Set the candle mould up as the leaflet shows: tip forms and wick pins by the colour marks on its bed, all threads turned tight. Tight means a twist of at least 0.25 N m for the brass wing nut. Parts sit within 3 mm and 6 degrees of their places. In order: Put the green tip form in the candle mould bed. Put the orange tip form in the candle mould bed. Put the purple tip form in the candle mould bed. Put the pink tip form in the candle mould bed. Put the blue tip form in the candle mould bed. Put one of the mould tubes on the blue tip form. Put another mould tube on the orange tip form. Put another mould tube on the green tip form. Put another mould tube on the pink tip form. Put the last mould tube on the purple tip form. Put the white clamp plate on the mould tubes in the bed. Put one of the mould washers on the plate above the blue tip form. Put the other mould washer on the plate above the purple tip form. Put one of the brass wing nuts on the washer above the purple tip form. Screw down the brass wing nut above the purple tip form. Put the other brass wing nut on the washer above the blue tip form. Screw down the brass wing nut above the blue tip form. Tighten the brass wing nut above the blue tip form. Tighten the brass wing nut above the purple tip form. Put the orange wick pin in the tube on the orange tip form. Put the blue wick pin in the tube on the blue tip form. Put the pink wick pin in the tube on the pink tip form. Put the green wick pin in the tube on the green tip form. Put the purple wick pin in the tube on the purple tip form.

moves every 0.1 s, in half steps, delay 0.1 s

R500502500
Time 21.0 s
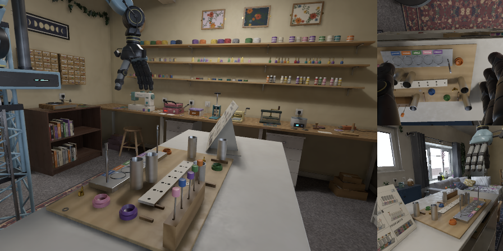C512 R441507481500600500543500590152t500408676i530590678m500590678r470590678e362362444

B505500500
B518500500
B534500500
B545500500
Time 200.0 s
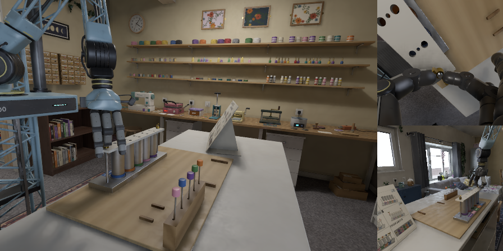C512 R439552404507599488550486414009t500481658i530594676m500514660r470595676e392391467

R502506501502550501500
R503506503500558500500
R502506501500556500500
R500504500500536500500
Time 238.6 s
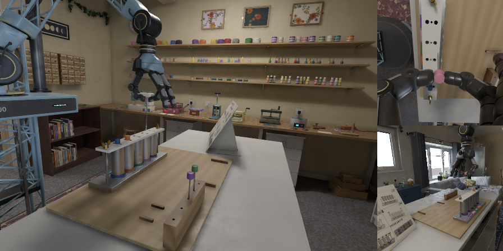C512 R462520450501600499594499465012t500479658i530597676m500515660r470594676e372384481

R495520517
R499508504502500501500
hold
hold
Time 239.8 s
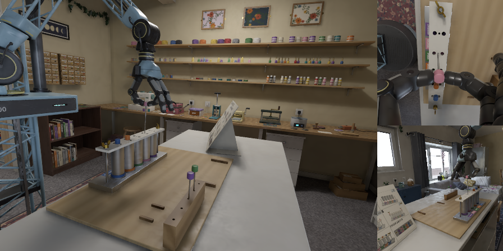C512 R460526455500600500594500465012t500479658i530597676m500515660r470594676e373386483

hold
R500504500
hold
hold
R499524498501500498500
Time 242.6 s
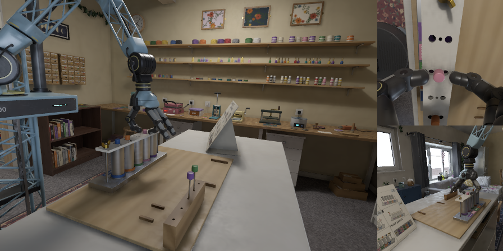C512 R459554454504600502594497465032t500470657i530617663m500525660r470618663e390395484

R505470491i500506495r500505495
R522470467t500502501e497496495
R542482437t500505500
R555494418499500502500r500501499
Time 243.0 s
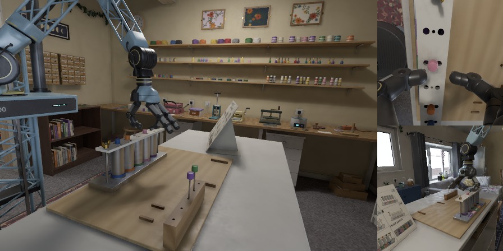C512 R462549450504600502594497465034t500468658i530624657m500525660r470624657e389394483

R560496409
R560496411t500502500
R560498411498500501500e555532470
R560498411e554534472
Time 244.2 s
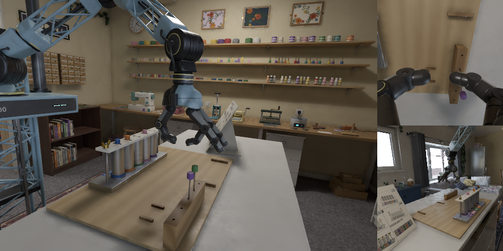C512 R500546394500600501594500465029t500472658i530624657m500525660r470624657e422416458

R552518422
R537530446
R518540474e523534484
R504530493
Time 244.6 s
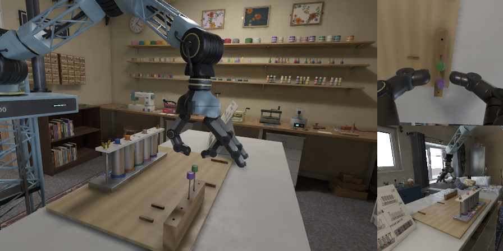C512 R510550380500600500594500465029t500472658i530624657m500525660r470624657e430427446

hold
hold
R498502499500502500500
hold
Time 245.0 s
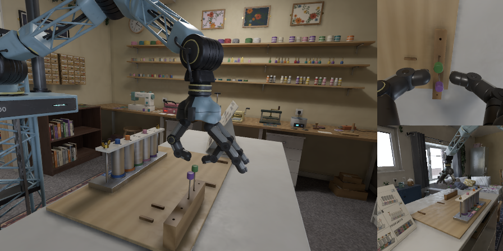C512 R510553379501600500594500465029t500472658i530624657m500525660r470624657e432429446

hold
R498516501
R497530503t500501500m500498500
R498538501t500505500m500495500
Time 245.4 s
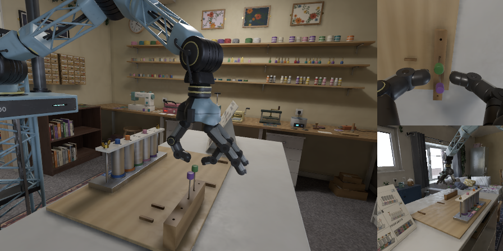C512 R510555380500600500593500464029t500472658i530624657m500525660r470624657e432430446

R498534499t500508500m500492500
R498522499t500511499m500495500
Rm500495500
Rt500498500m500498500
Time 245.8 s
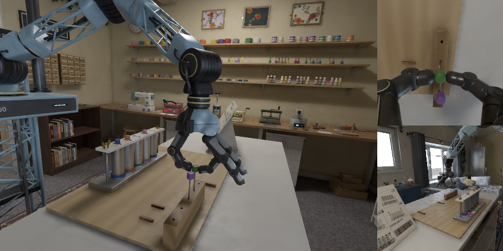C512 R510560380500600500593500464015t500480658i530624657m500519660r470624657e434433445

R500502500t500497499i500499501m500495498r500499501
Rt500500497i500494505m500491495r500496503
Rt500505496i500493506m500489494r500493505
Ri500492506m500491496r500492506
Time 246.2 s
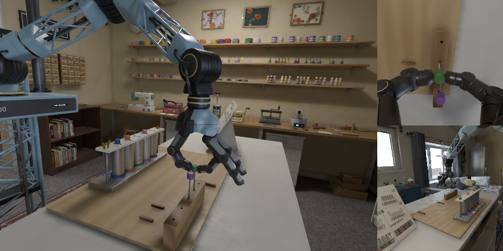C512 R510560380500600500593500464013t500479657i530621660m500515659r470622659e434433445

Rt500507497i500492506m500491496r500493505
Ri500492506r500493505
R500498500i500492505r500493505
R500482500i500492505m500490496r500494504
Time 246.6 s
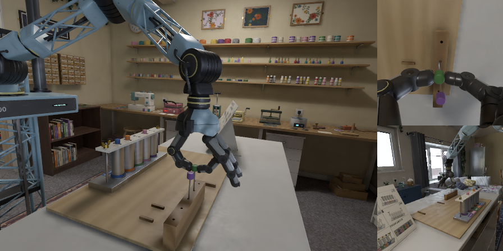C512 R510560380500600500593500464012t500480657i530612667m500515659r470613665e434433445

R500462500i500492505r500494504
R498438499i500492505r500494504
R497424503i500492504r500494504e477464514
R485426514i500495502r500494504
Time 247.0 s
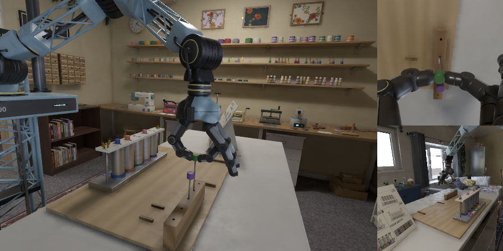C512 R510550380501600500593500464012t500480657i530602673m500515659r470606670e431428445

R474436530i500497501r500494504
R454452549i500496501r500493504
R441466566r500493503
R434474576e443440558
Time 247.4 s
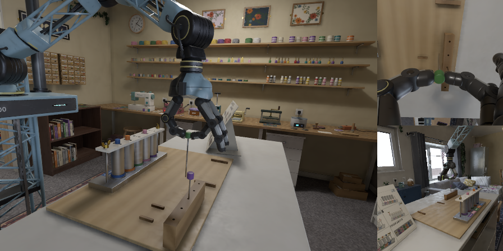C512 R502538387501600500593499464012t500480657i530595676m500515659r470598675e423417451

R433476578e441444558
R432476576e437446550
R432476576e433448545
R434476576e431450542
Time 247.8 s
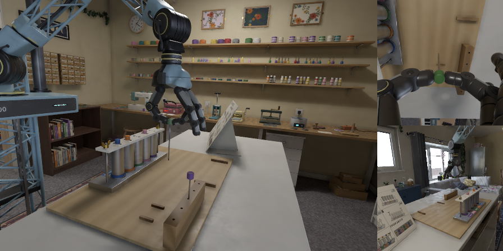C512 R488532404501600500593499464012t500480657i530594676m500515659r470594676e410404463

R434476576e429452537
R434476576e426454532
R432476576e423456529
R434476576e422456525
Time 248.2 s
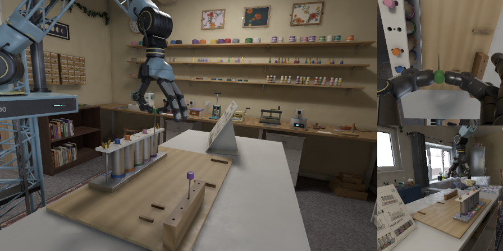C512 R474526420501600500593499464012t500480657i530594676m500515659r470594676e394393471

R434476576e420458518
R434476576e417462513
R438480569e423468506
R454498551
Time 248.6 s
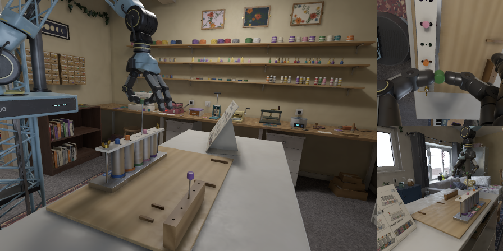C512 R460521436501600500593499464012t500480657i530594676m500515659r470594676e376384475

R474516530
R492518512
R498508506501500502500
hold
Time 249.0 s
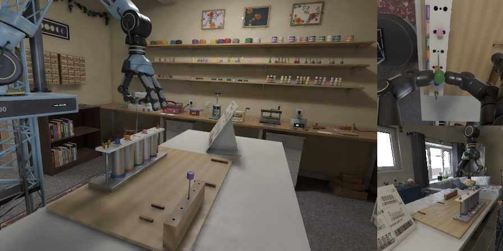C512 R455522442500600500593499464012t500480657i530594676m500515659r470594676e369382475

hold
R503510503
R503516503
R502514501
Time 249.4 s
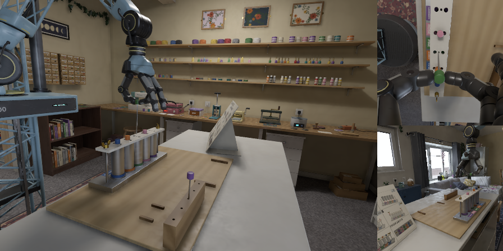C512 R455523443500600500593500464012t500480657i530594676m500515659r470594676e370382476

R501510498
R499510498
R499512496
R499512498t500506498m500489494
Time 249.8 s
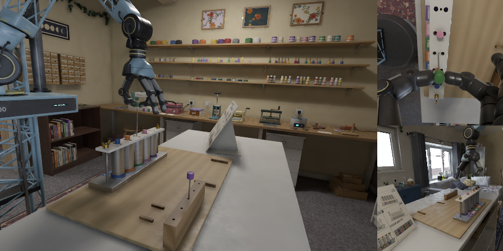C512 R455526442500600500593500464012t500480657i530594676m500515659r470594676e372383476

R498512499
hold
hold
R500502500
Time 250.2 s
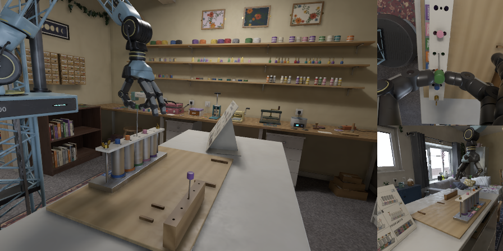C512 R455527442500600500593500464012t500480657i530594676m500515659r470594676e373383476

hold
R500506500
R500524500
R499546498501500498500
R497572497501500496500e541520504
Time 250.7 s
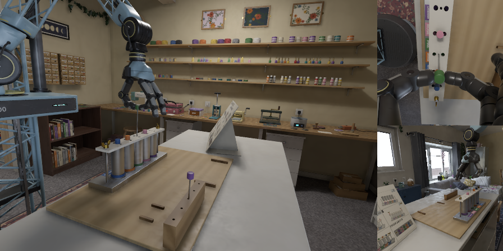C512 R455529442500600500593500465012t500480657i530594676m500515659r470594676e374384477

R495590496504500495500e552526501
R497592497e557530498
R499580498501500496500e551530496
R500556500
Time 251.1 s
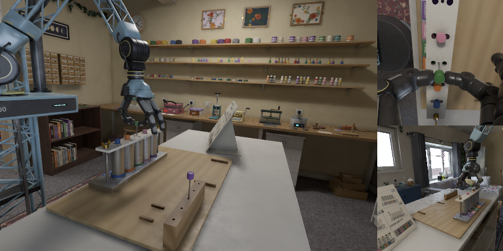C512 R454546442502600502593499464012t500480657i530594676m500515659r470594676e385390478

R498536501
R498520499
hold
hold
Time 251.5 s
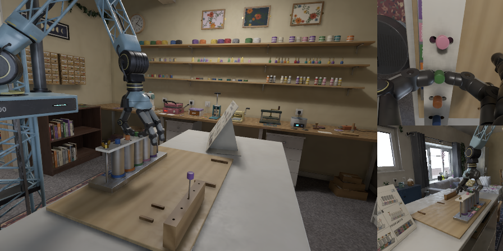C512 R454555442503600502593498465012t500480657i530594676m500515659r470594676e391394477

R500504500
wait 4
R500502500t500503499m500494497
Rt500500499m500499500
Rt500499500m500501500
R500502500
Rt500499500m500501500
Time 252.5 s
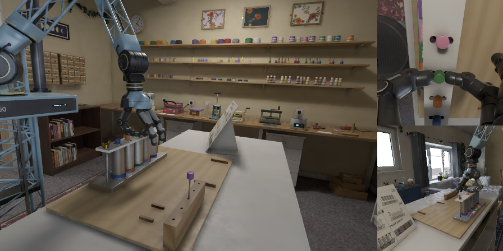C512 R454554442503600502593498465015t500478657i530594676m500517660r470594676e391393477

Rt500499500i500502499m500501500r500502499
Rt500494501i500506498m500506500r500506498
Rt500491502i500517491m500509500r500515492
Rt500494501i500520489m500507500r500517490
Ri500519488m500503500r500516490
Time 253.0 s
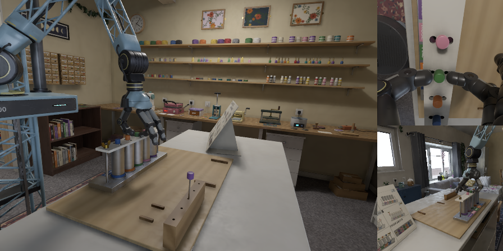C512 R454554442503600502593498465024t500475657i530601673m500522660r470601673e391393477

Rt500500501i500514490r500513491
Rt500501500i500508493r500510493
Rr500508494
Ri500503497r500505496
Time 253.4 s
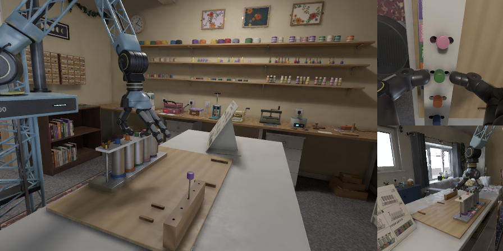C512 R454554442503600502593498465029t500472658i530622660m500525660r470619661e391393477

Ri500503497r500502498
R501502498
R501488498r500501499
R501470496i500503497r500503497
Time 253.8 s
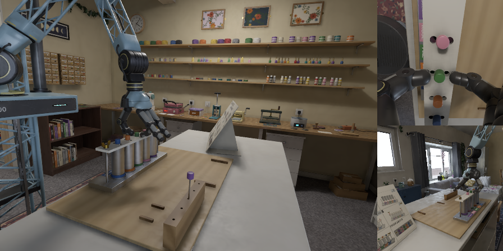C512 R454554442503600502593498465029t500473657i530620661m500525660r470623659e391393477

R514460479
R533462453i500503497
R552476430499500502500i500506494
R557494419e552528480
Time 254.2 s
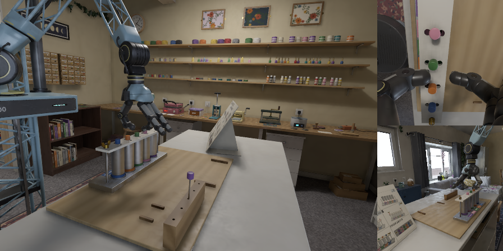C512 R457547437504600502593497465029t500473657i530618663m500525660r470622659e388391475

R560506416499500502500
R563508414
R563508412
R561508414498500499500
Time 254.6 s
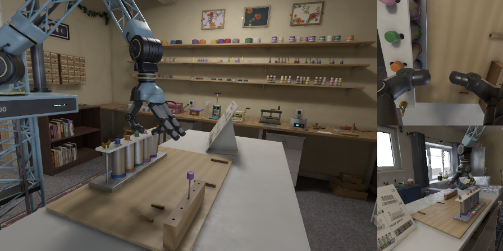C512 R470546420502600502594499465029t500473657i530619662m500525660r470622659e401398469

R561506414e556542465
R562506416e555544462
R563506414498500499500e552546457
R561508414e550548452
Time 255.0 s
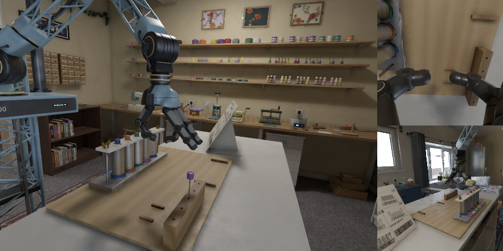C512 R484547401501600501594500465029t500473657i530619662m500525660r470622659e413407461

R561506414e546550449
R561506414
R560506416500500500500
R559508419
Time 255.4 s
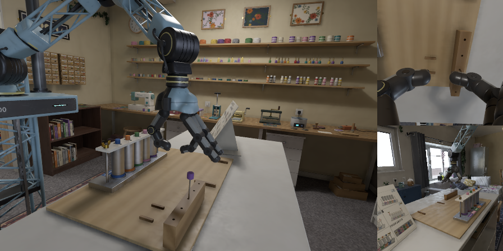C512 R497548383500600500594500465029t500473657i530619662m500525660r470622659e424418450

R548518437498500499500
R528528460
R511524484
hold
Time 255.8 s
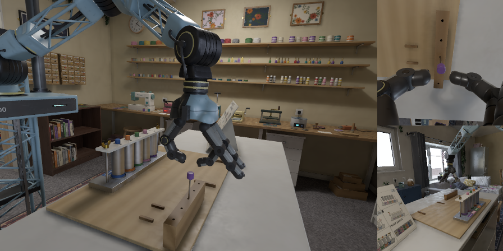C512 R507552369499600500594501465029t500473657i530619662m500525660r470622659e432429439

hold
hold
R500502500
hold
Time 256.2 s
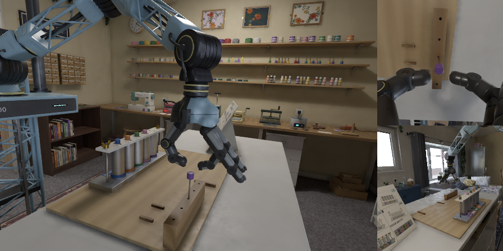C512 R507553369500600500594500465029t500473657i530619662m500525660r470622659e432430439

R500506500
R499520498
R497532497t500502500m500498500r500503498e510516501
R497536497t500506500m500494500
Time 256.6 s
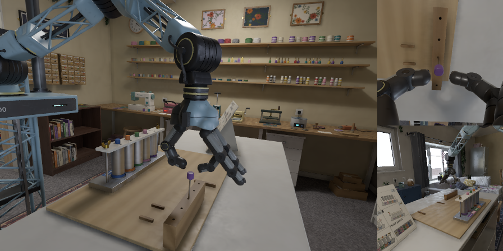C512 R507555369500600500594500465029t500473657i530619662m500525660r470622659e432430438

R500532500t500509500m500491500
R500518500t500503501m500497500
Rt500501499i500505496m500497498r500499501
Rt500503498i500501499m500493496r500493506
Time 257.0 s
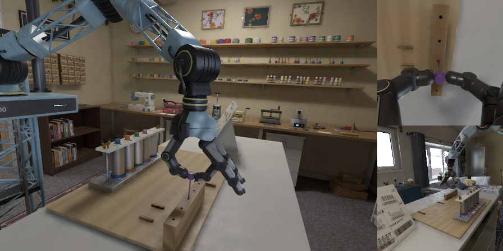C512 R507560368500600500594500465016t500479658i530619662m500519660r470624657e434434438

Rt500506497i500497503m500489495
Ri500493506m500491496r500492506
Rt500506498i500493505m500491497r500492506
Rt500507497i500493505r500492506
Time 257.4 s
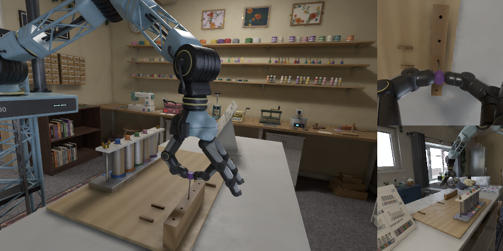C512 R507560368500600500594500465012t500480657i530615665m500516658r470616664e434433438

Rm500491496r500492505
R500496500t500507497i500499500m500490495r500492505
R498476499r500492505
R498452499r500492505
